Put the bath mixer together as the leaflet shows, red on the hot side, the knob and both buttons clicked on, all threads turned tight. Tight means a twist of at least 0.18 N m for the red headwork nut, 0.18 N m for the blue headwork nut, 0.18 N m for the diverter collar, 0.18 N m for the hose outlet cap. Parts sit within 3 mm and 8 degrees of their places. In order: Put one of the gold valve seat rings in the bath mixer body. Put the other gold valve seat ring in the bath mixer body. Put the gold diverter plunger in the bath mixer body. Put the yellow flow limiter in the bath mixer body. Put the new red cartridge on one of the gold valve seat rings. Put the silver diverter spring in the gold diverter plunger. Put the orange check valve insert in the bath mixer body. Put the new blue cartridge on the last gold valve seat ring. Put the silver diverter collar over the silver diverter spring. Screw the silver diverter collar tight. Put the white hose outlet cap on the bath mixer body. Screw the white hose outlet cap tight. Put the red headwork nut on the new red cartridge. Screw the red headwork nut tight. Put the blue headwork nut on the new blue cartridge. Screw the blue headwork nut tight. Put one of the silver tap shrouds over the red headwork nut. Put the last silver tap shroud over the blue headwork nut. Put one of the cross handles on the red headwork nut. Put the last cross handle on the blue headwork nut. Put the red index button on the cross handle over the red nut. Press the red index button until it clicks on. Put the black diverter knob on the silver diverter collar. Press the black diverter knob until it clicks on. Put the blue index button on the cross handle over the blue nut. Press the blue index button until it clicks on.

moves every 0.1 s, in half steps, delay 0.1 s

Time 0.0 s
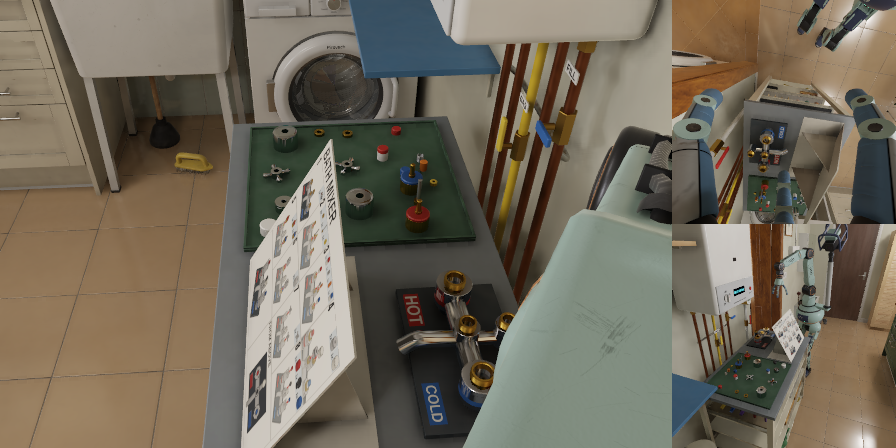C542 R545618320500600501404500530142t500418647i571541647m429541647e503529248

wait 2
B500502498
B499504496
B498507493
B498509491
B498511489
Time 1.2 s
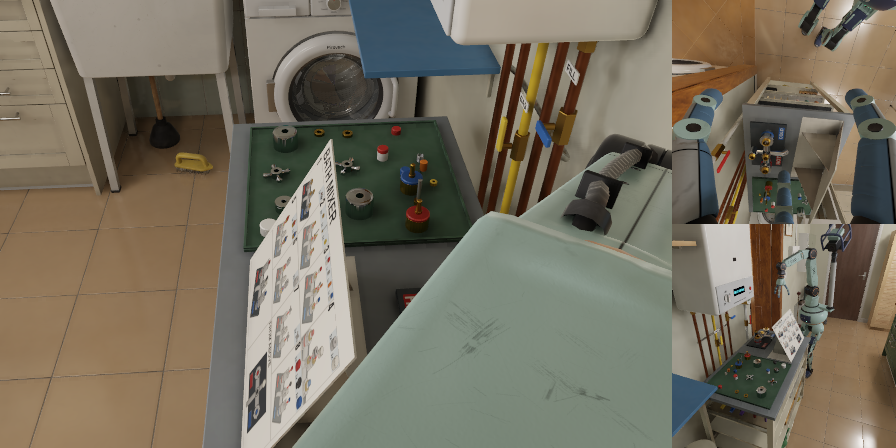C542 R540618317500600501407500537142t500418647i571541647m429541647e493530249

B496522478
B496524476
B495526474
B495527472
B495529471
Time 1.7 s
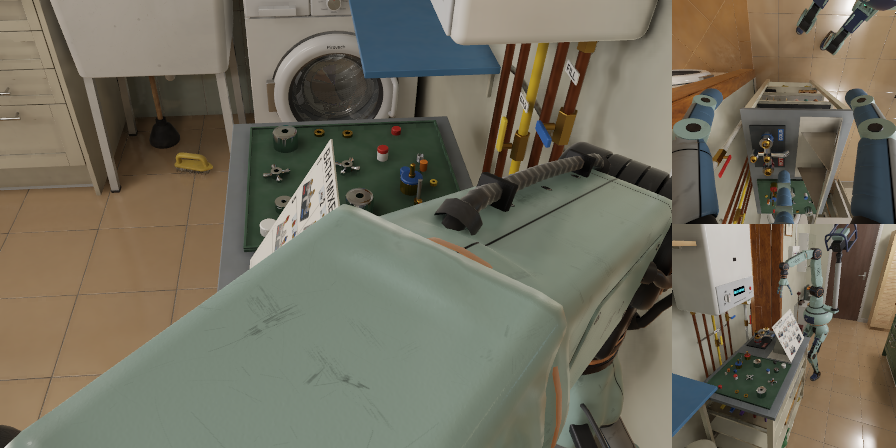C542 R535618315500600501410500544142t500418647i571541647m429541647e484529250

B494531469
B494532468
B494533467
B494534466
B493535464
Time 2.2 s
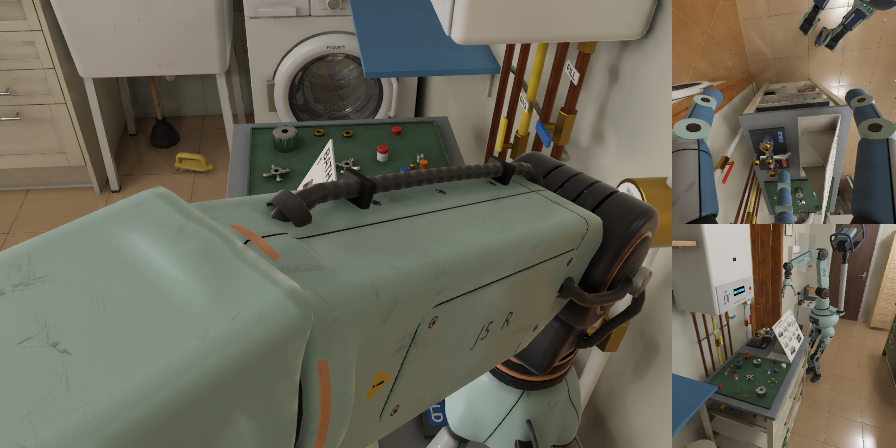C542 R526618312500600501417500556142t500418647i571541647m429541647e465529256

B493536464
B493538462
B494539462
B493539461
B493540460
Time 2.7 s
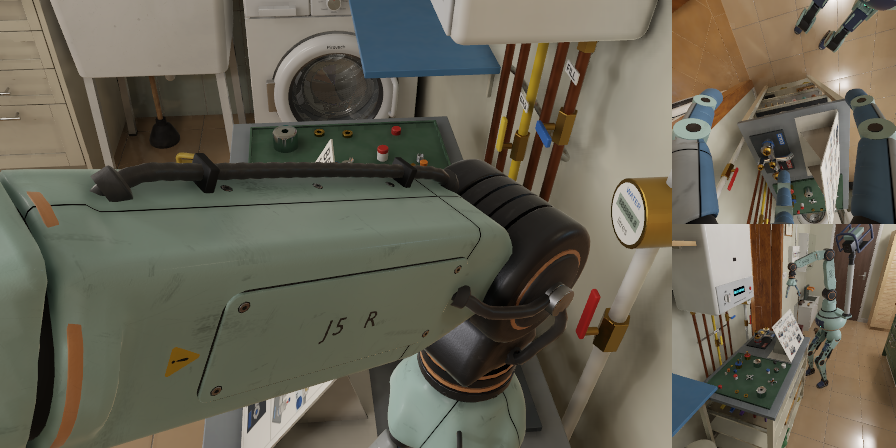C542 R516618310500600501426500567142t500418647i571541647m429541647e448529263

B493540460
B493541459
B493540459
B493540459
B493540460
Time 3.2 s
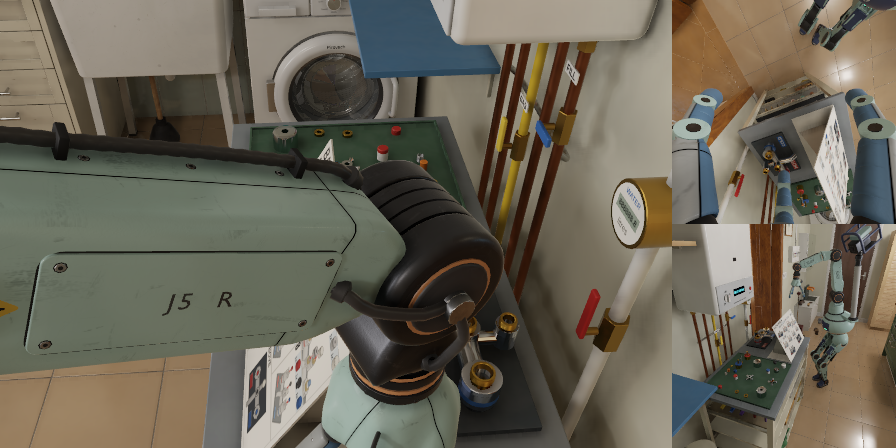C542 R506618310501600501436500577142t500418647i571541647m429541647e434529272

B493541460
B493541459
B493541459
B492540460
B493539461
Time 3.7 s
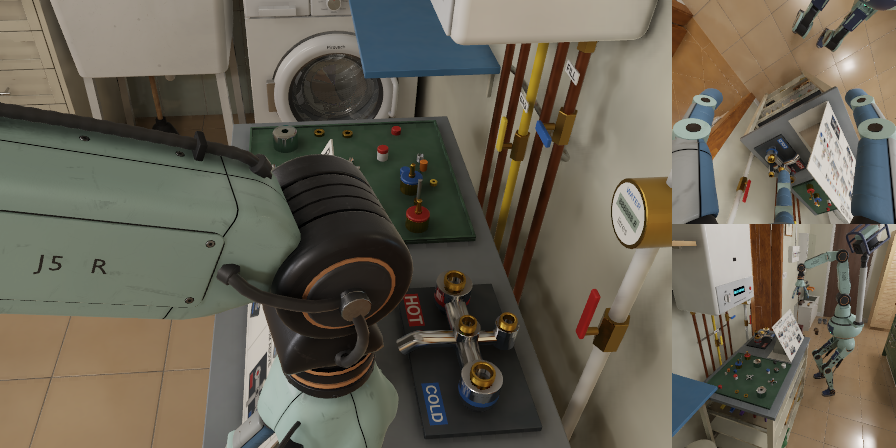C542 R495618312501600500450500586142t500418647i571541647m429541647e415529287

B493539461
B493538462
B493538462
B494536463
B494535464
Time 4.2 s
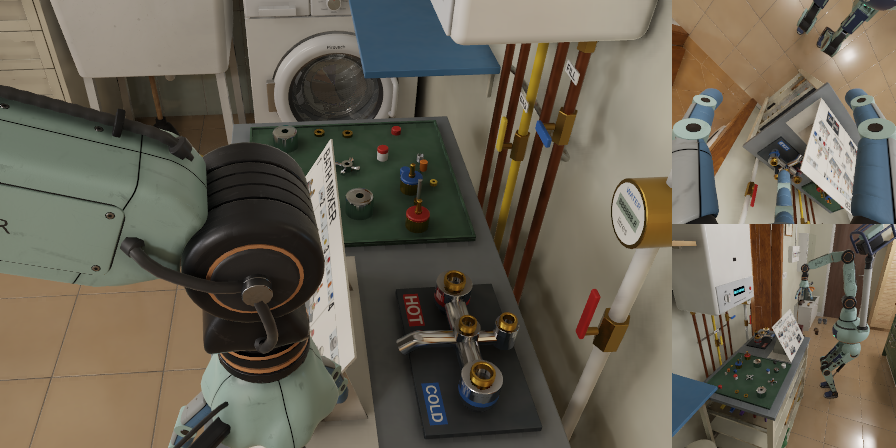C542 R485618314501600500462500592142t500418647i571541647m429541647e405529299

B494534466
B494534467
B494532468
B494531469
B494528471
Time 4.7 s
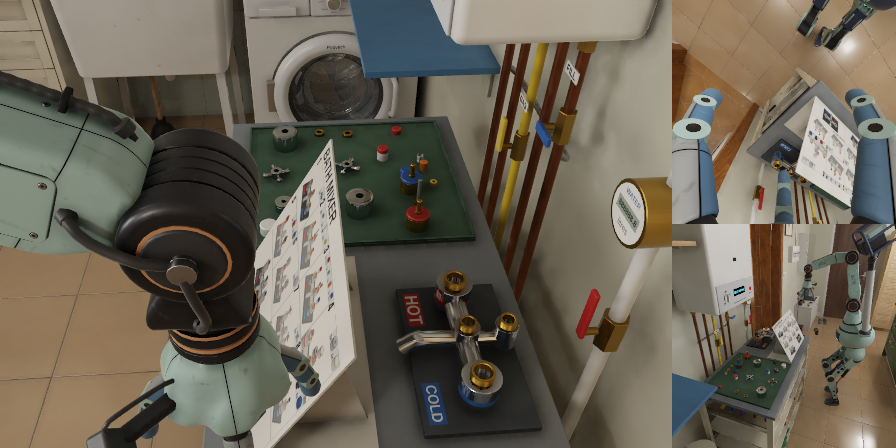C542 R477618318501600500474500596142t500418647i571541647m429541647e395530313

B495527473
B495526474
B495524476
B496523477
B496521479
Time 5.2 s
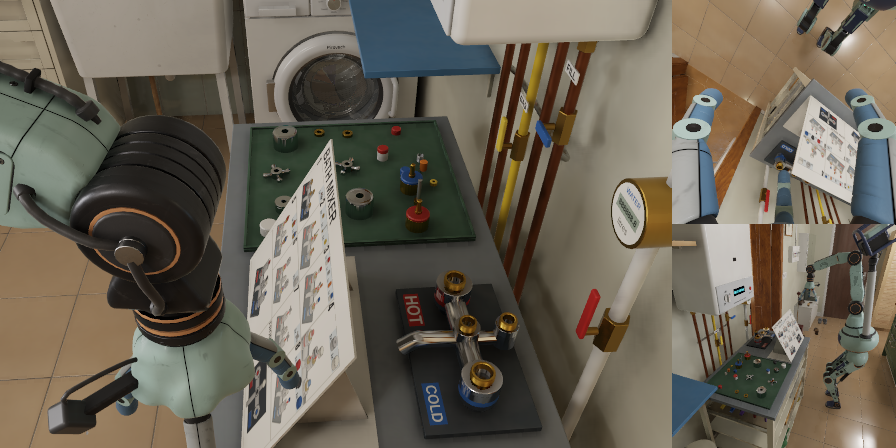C542 R471618321501600500483500599142t500418647i571541647m429541647e389529325

B496518481
B497516483
B497515485
B497513487
B498511490
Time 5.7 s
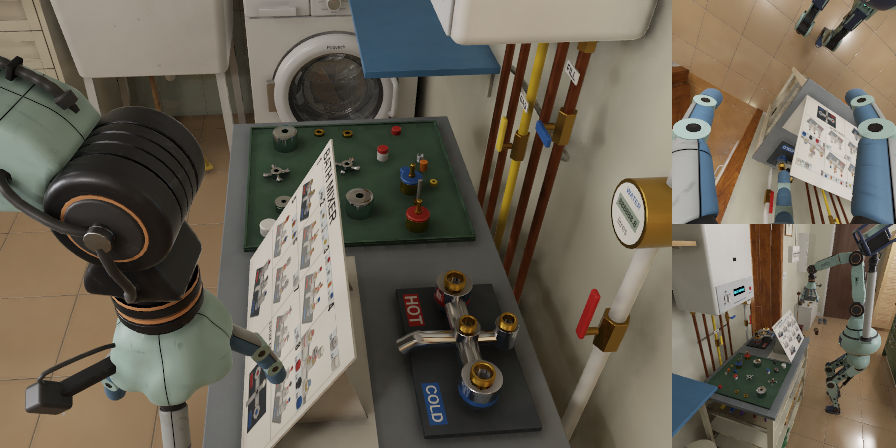C542 R467618324501600500490500600142t500418647i571541647m429541647e385529335

B498509492
B499506493
B499504495
hold
B500502500
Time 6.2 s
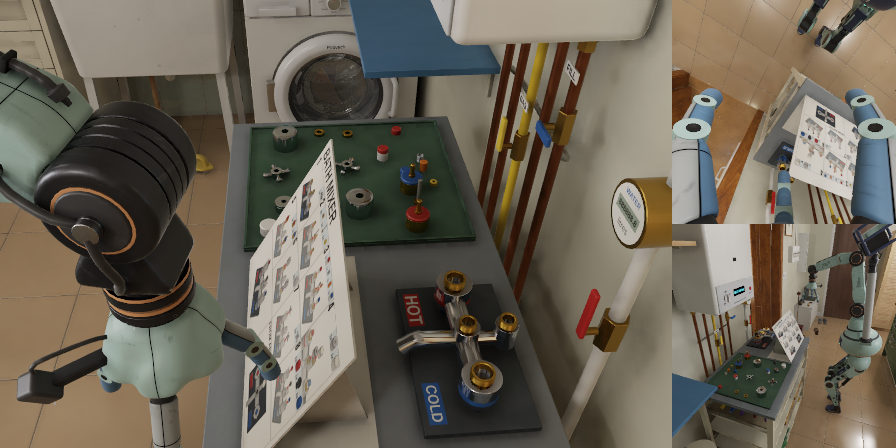C542 R466618325501600500493500600142t500418647i571541647m429541647e384529338

B500503500
B500507500
B500510500
B501514500
B501517500
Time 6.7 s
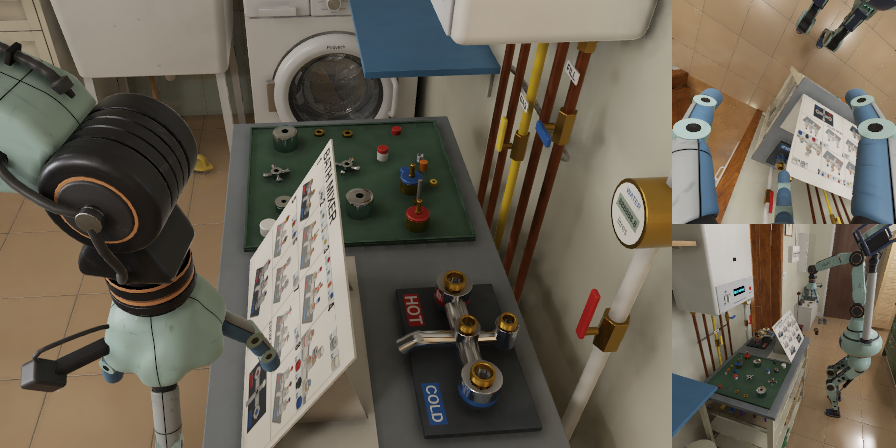C542 R466618328501600500493500600142t500418647i571541647m429541647e384529340

B501521500
B501523500
B501526500
B501529500
B501531500
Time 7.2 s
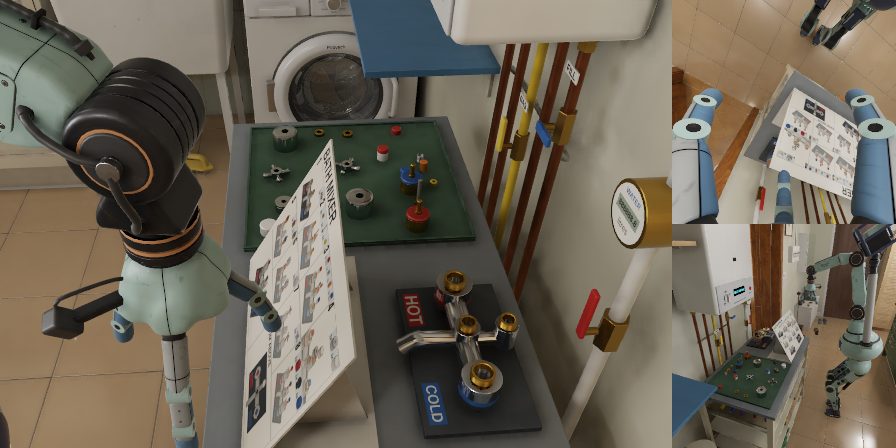C542 R465618342501600500493500600142t500418647i571541647m429541647e383529355

B501532500
B501535500
B502536501
B502537501
B502538500
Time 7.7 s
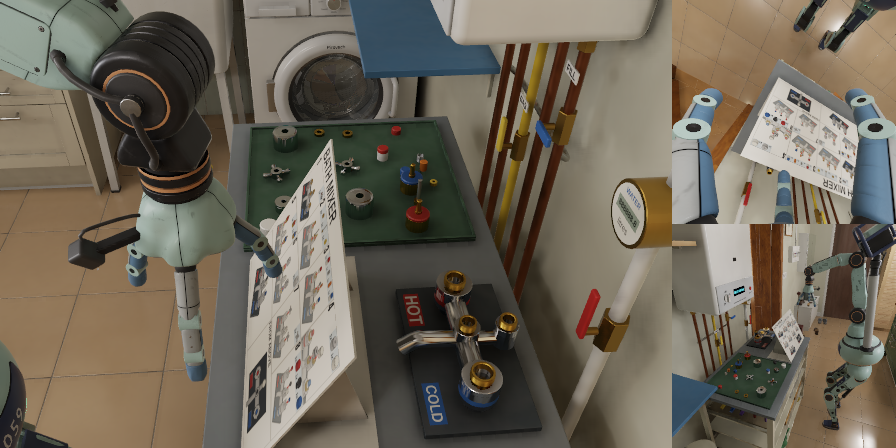C542 R465618361501600500492500600142t500418647i571541647m429541647e383529374

B501539500
B501539500
B501538500
B502538500
B502538500
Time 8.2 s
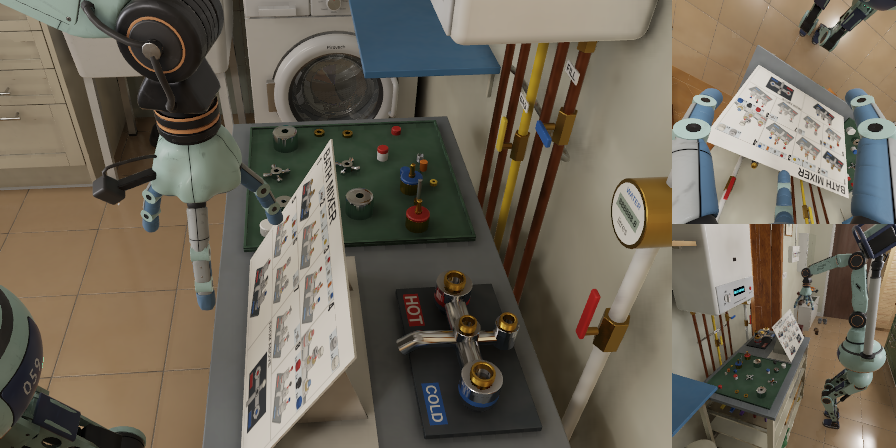C542 R464618380501600500492500600142t500418647i571541647m429541647e382530391

B502537500
B501535501
B501534501
B501532500
B501529500
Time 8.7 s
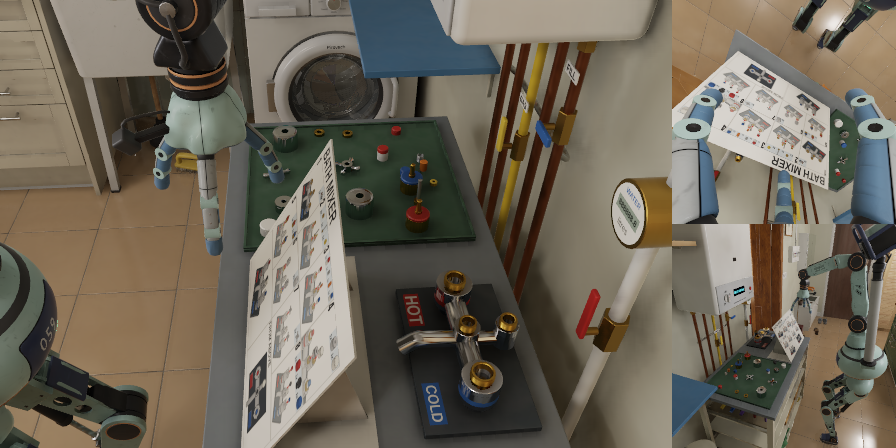C542 R463618400501600500492500600142t500418647i571541647m429541647e381529411

B501527500
B501524500
B501521500
B501519500
B501516500
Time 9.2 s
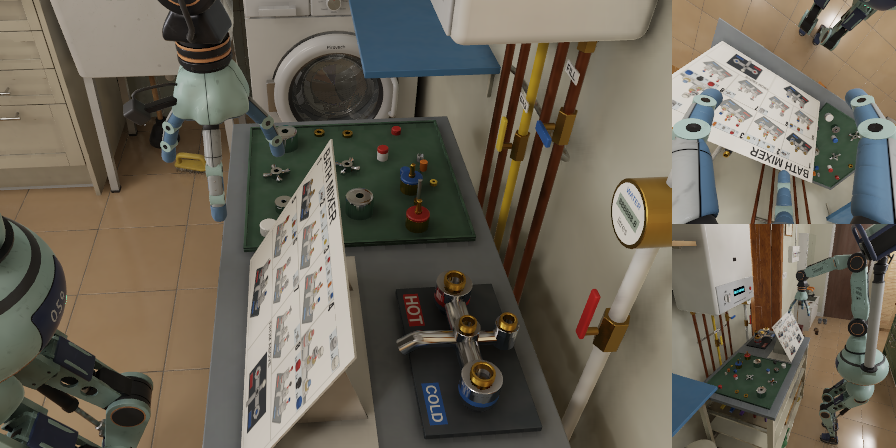C542 R462618413501600500492500600142t500418647i571541647m429541647e380529425

B500512500
B500508500
B500504500
hold
hold
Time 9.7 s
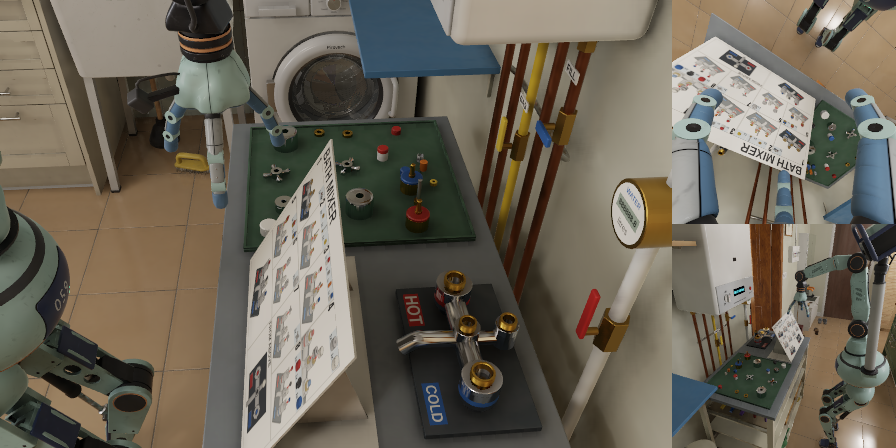C542 R462618418501600500492500600142t500418647i571541647m429541647e380530431

hold
hold
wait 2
B501500500
hold
hold
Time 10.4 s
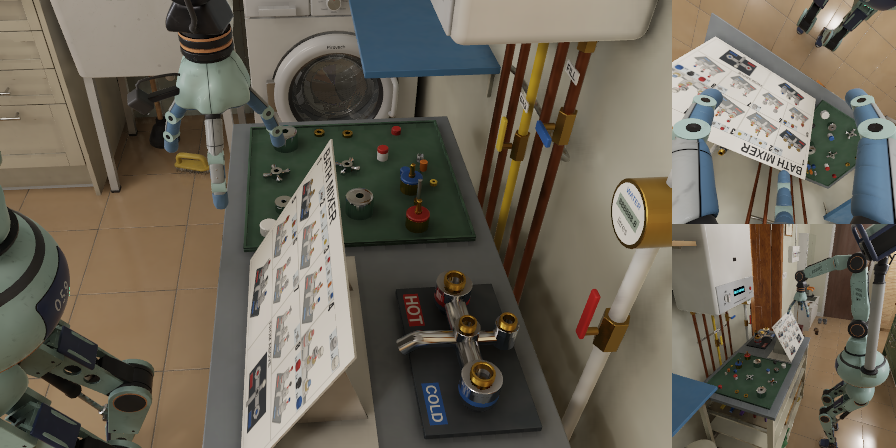C542 R462618418501600500492500600142t500418647i571541647m429541647e380529431

B501501500
B502501500
B503501499
B504502499
B505502499
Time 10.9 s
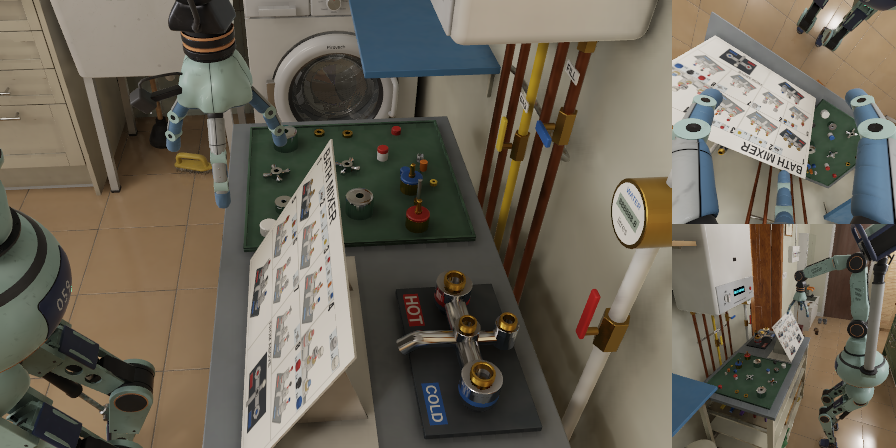C542 R463618418501600500492500600142t500418647i571541647m429541647e381529431

B506502500
B506502499
B507503499
B508503499
B508504499
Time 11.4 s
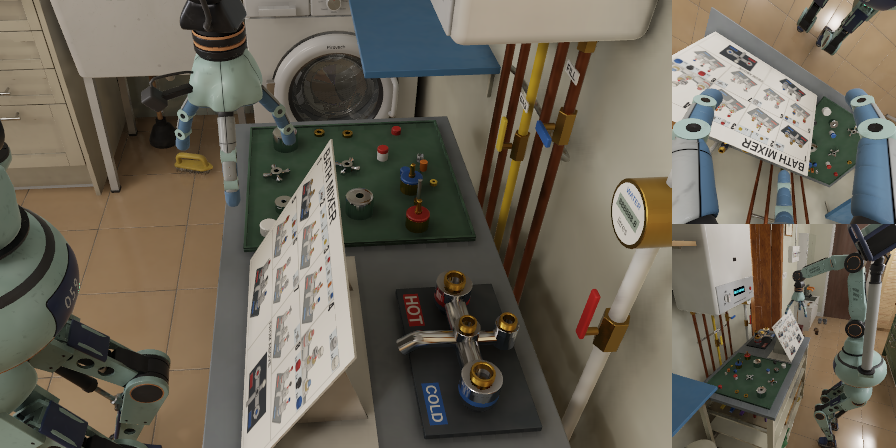C542 R466618419501600500493500600142t500418647i571541647m429541647e384529433

B509504499
B510504499
B510503499
B509503499
B510504499
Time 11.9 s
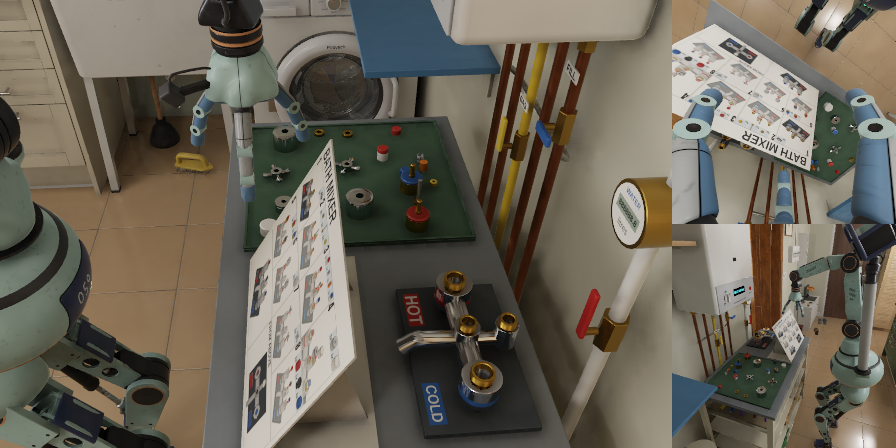C542 R471618422501600500493500600142t500418647i571541647m429541647e389529435

B510504498
B510504498
B510504499
B509504499
B509504499
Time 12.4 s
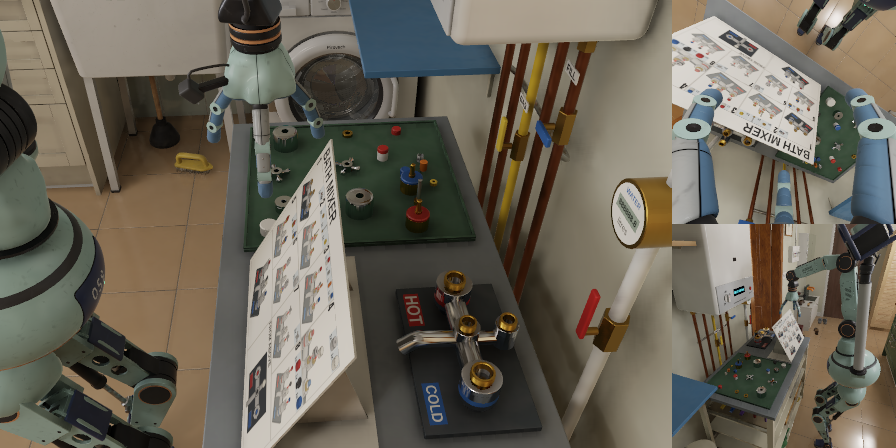C542 R476618423501600500494500600142t500418647i571541647m429541647e394529437

B509504499
B508503499
B508503499
B507503499
B506502499
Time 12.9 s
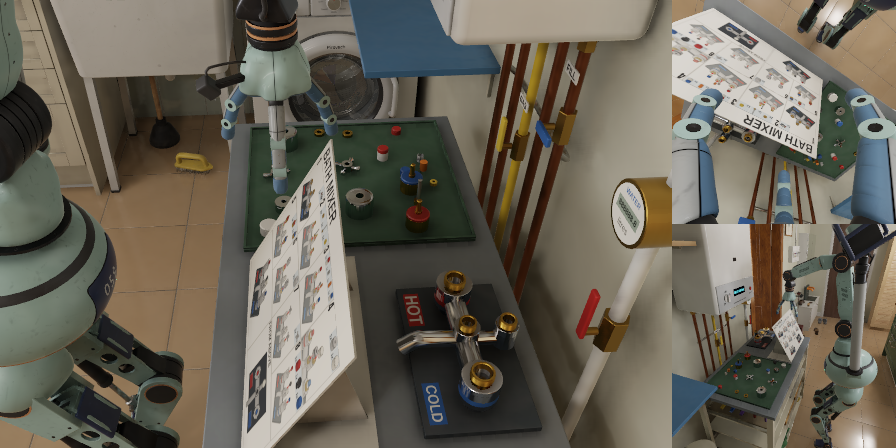C542 R481618425501600500494500600142t500418647i571541647m429541647e399529440

B505502499
B505502499
B504501500
B503501500
hold
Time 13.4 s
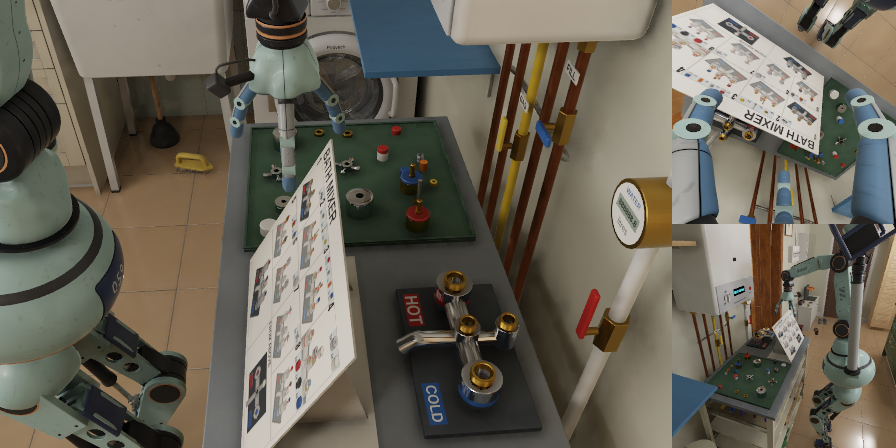C542 R483618426501600500494500600142t500418647i571541647m429541647e401529441

hold
hold
B501500500
hold
B502501500
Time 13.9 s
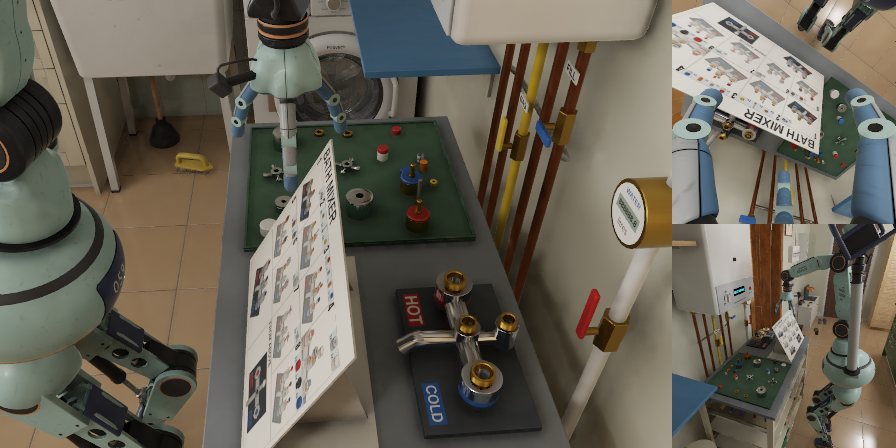C542 R483618426501600500494500600142t500418647i571541647m429541647e402530441

hold
B502501499
B503501499
B503501500
B503501500
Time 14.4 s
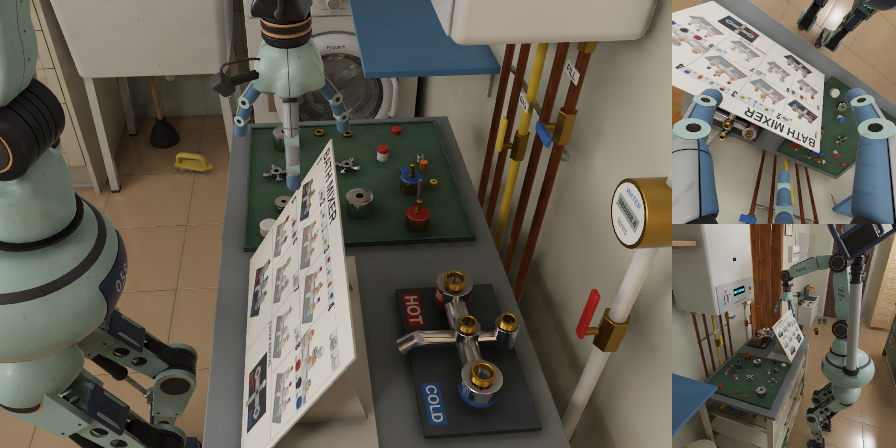C542 R484618427501600500494500600142t500418647i571541647m429541647e403530441

B504502499
B504502499
B504502500
B505502500
B505502499
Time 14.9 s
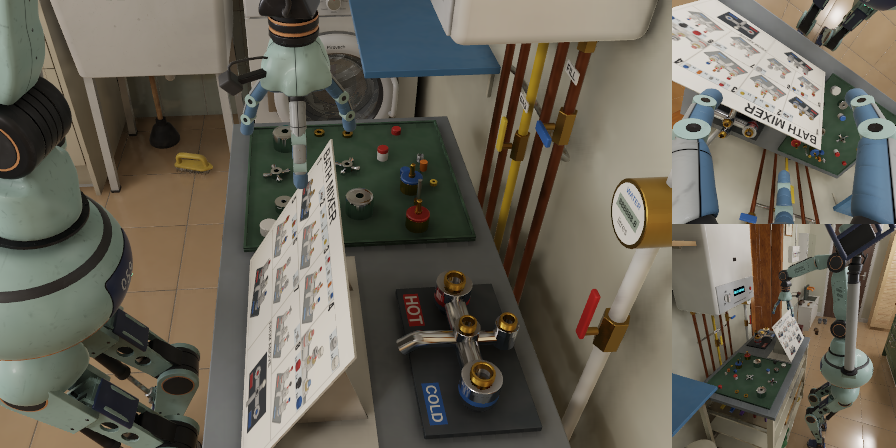C542 R487618428501600500495500600142t500418647i571541647m429541647e405529442

B505501499
B505502499
B505502500
B505502500
B505502499
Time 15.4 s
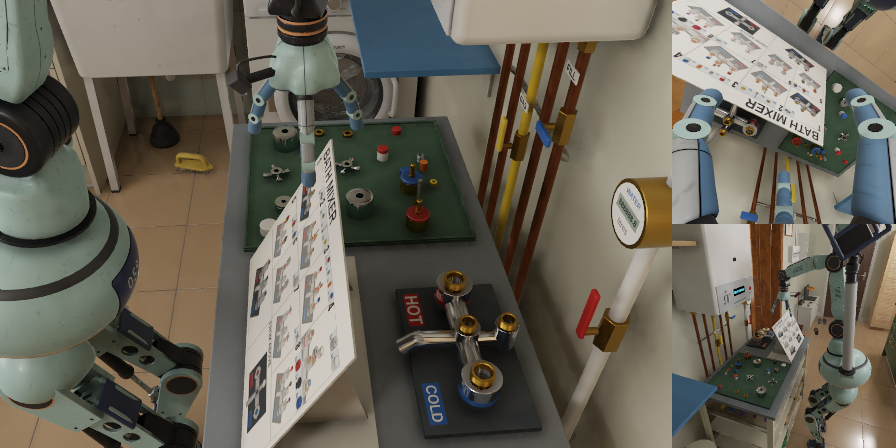C542 R489618429501600500495500600142t500418647i571541647m429541647e408529444

B505502499
B505502499
B504502500
B504502500
B504502499
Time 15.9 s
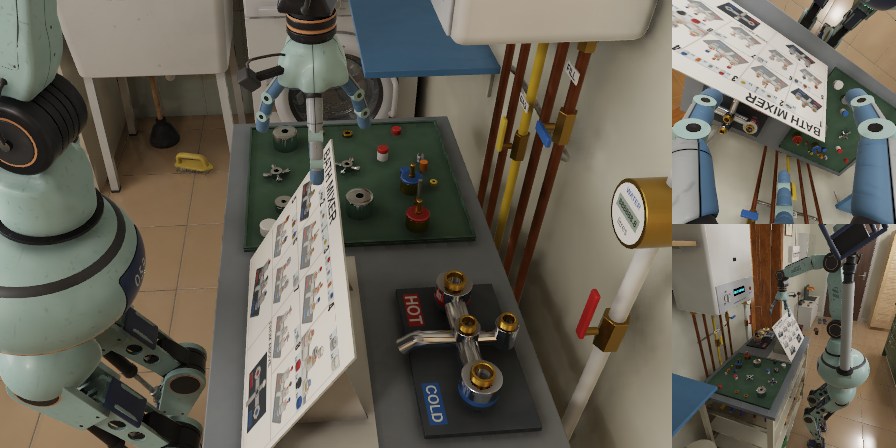C542 R492618430501600500495500600142t500418647i571541647m429541647e410529445

B504501499
B504501499
B504501500
B504502500
B503501500
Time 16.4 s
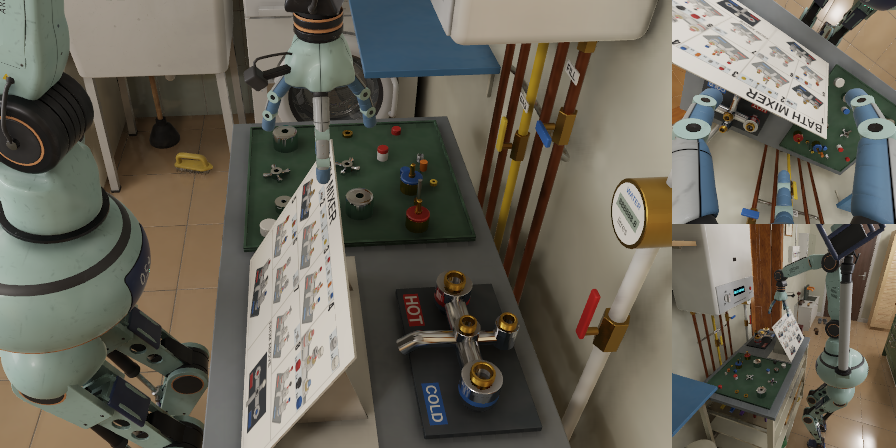C542 R494618430501600500495500600142t500418647i571541647m429541647e412529446

B502501499
B502501499
hold
B501500500
hold
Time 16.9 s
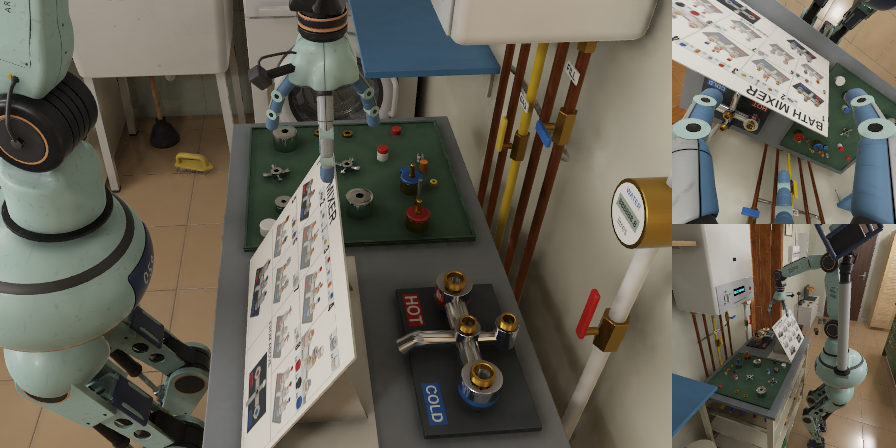C542 R495618431501600500495500600142t500418647i571541647m429541647e413529446

hold
hold
hold
hold
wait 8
R479506517t500509500i492495500m508495500
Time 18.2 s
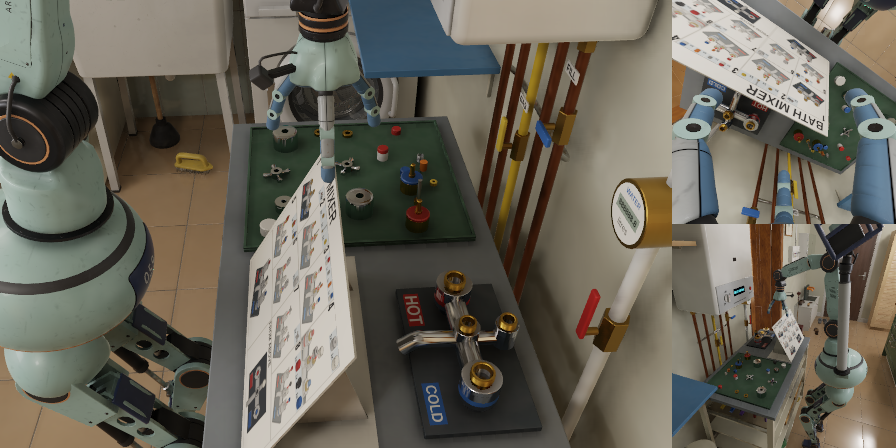C542 R495618431501600500495500600142t500418647i571541647m429541647e413529446

R456514536t500512500i490494500m510494500
R440528553t500511500i491495500m509495500
R433542563t500508499i491495499m509495499
R439550572t500506500i491495500m509495500
R449550579t500505500i491495500m509495500
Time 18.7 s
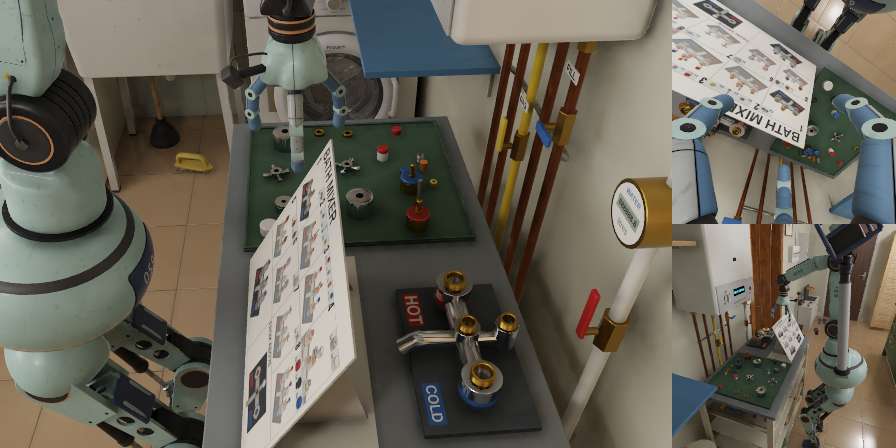C542 R482625443501600500495500600116t500433647i557533647m443533647e401528448

R461552585t500506500i490494500m510494500
R476552592502504501500t500507500i490494500m510494500
R496552594502506501500t500508500i490494500m510494500
R510554596502506501500t500508500i490494498m510494498
R524554596500506500500t500508500i490494494m510494494
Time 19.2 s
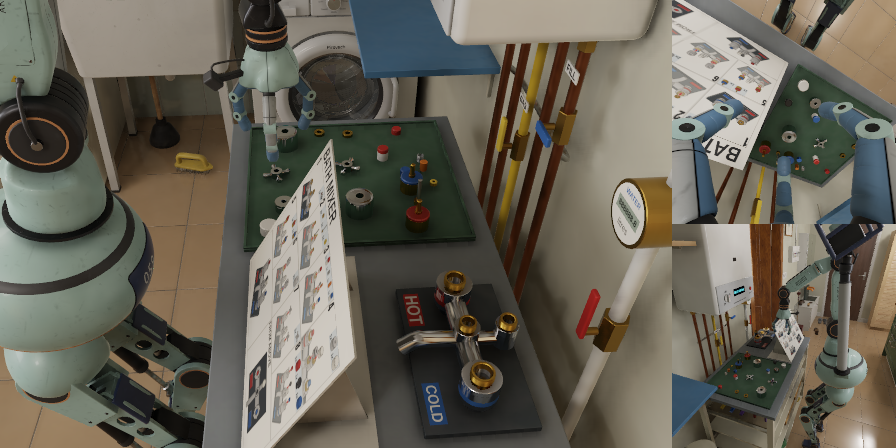C542 R475638465501600499498501600090t500442647i544525647m456525647e404528447

R533552593501508498500t500508500i490494490m510494490
R539552589503510499500t500508500i489494488m511494488
R541554589503510499500t500512494i490495492m510495492
R544554588503508499500t500512490i492496496m508496496
R546554589503508499500t500512488i498499499m502499499
